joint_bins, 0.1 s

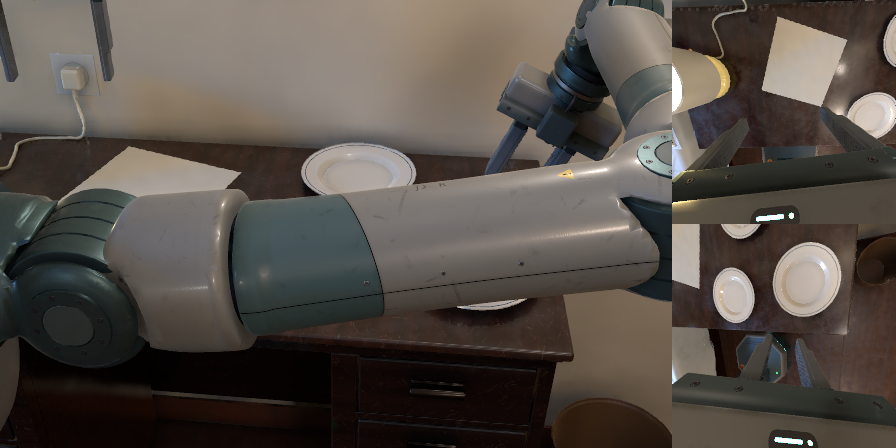R joints -2 99 3 93 120 -86 14, 465 -585 214, 7 36 -93, -18 -91 -37, 41. L joints 100 15 -83 76 -83 101 -111, 670 40 265, 0 0 -100, 12 -99 0, 128. Torso joints 644. Camera -410 -477 778, 82 9 -57, 11 -99 0

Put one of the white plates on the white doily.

125 112 146 117 122 116 129 81 129 128 128 127 129 129 128 255 125
